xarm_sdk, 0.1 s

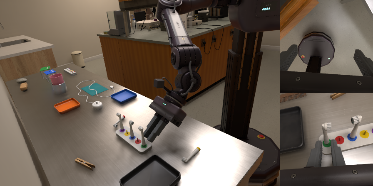R 632 -558 42, 47 -62 -63, -80 -60 -1, 16. L 504 -100 296, 0 0 -100, 0 -100 0, 110. Camera 1079 -501 417, -88 -14 -45, -10 99 -11
right.set_servo_cartesian([632.3, -558.4, 42.2, -178.7, -50.9, -54.1])
right.set_gripper_position(126)
left.set_servo_cartesian([503.8, -99.6, 295.6, -179.9, 0.1, 0.0])
left.set_gripper_position(850)

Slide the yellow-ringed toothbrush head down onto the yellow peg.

right.set_servo_cartesian([624.3, -536.8, 58.0, -179.8, -48.4, -52.5])
right.set_gripper_position(234)
left.set_servo_cartesian([503.6, -99.3, 295.7, -180.0, 0.0, 0.0])
